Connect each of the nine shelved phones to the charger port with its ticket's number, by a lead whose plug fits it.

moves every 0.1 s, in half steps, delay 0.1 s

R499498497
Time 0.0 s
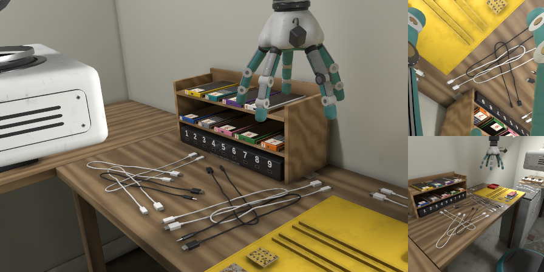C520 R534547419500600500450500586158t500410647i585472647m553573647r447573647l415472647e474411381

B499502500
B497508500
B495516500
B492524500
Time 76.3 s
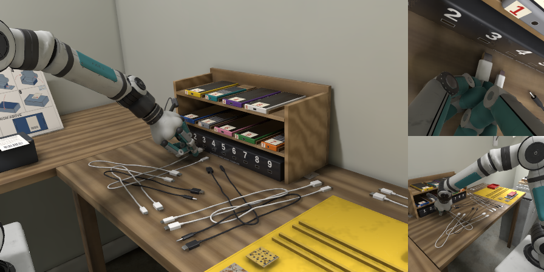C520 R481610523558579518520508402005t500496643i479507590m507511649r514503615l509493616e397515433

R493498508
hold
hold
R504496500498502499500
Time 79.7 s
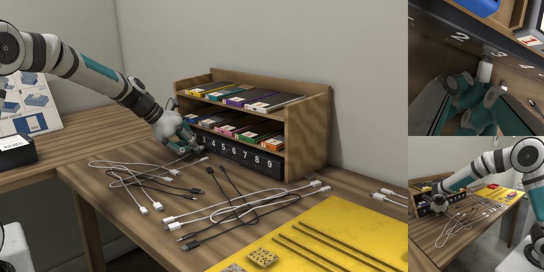C520 R483610527562577514517504402005t500497641i479507590m507512649r514503615l509493616e399517438

R506494501
hold
R507496504
Rt500498500
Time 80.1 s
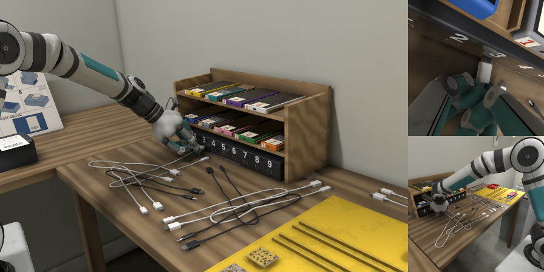C520 R483610527562577514517503402005t500498640i479507590m507513649r514503615l509493616e399517438

R507496504t500497501
Rt500496501
Rt500497501
hold
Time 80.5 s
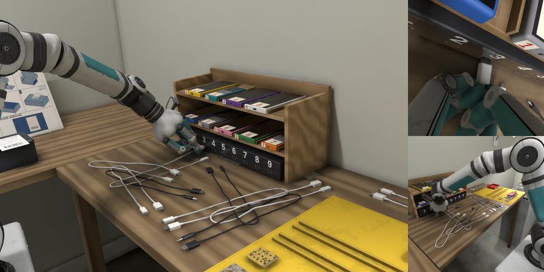C520 R484609527562577514517503402005t500498639i479507590m507513649r514503615l509493616e399517439

R506498501t500500499
hold
R505498503499500502500
R505500503499500506500
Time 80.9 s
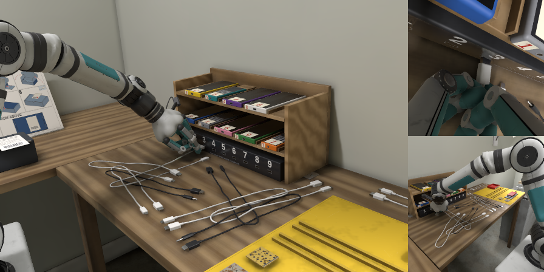C520 R484609527562577514517503402005t500498637i479507590m507513649r514503615l509493616e399518439

R505500503497502510500
R504500505494502510500
R506500506495500509500
R508500507499500506500
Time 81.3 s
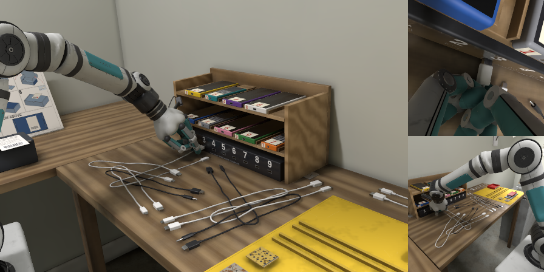C520 R484610527557582509516501401005t500498637i479507590m506513649r514503615l509493616e401519441

hold
R509498505
hold
hold
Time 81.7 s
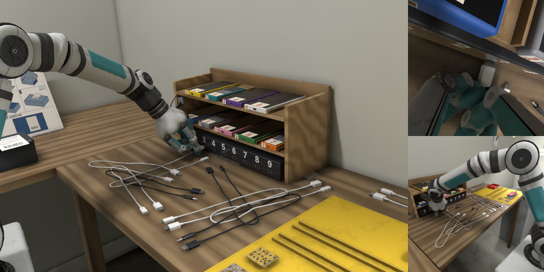C520 R484610528555583509515501401005t500499636i479507590m505514649r514503615l509493616e401519441

R508498502499498497500r498493494l503506494
R507498504496498495500
R507498504490496492500
R507500504490494490500
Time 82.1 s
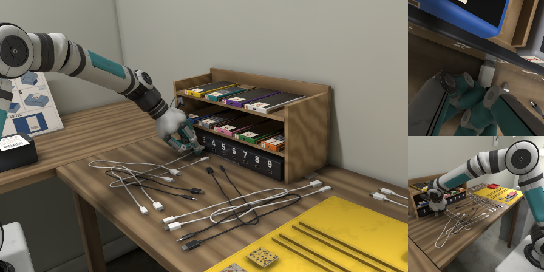C520 R484610528556582508516498401005t500499636i479507590m505515649r514503614l509493616e401519442

R507498504488494489500
R507498504487494490500m502493498
R507498504492496493500
R507498504496498495500
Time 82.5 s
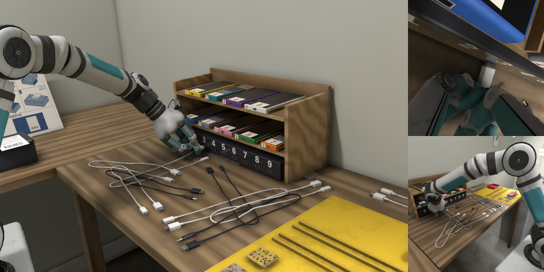C520 R484610528562579502519487403004t500499636i479507590m505515649r514503614l509493616e401521445

R509498505497498496500
hold
hold
hold
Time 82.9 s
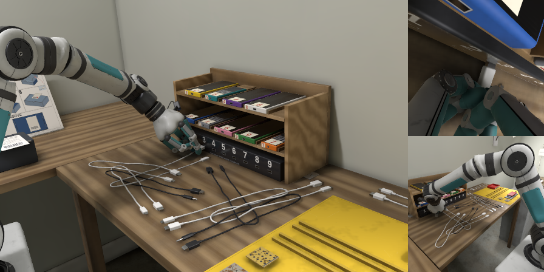C520 R484611528563578500519485403004t500499635i479507590m504515649r514503614l509493616e401521445

R509496505
hold
R510494506
R514494508l503506494
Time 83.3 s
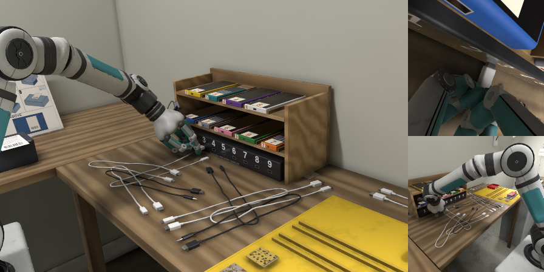C520 R484611528563578500519485403004t500499635i479507590m504515649r514503614l509493616e401521446

R516496509
R517496507
R517496507
R516496509
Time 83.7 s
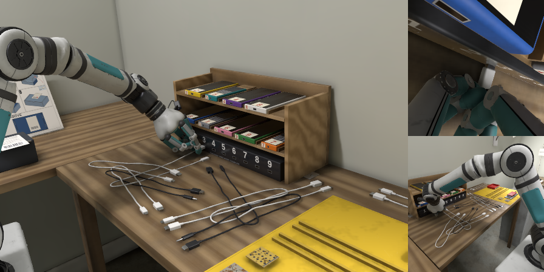C520 R485610529563578500519485403005t500500634i479507590m504516649r514503614l509493616e401521446

hold
hold
R517498507
R517500507
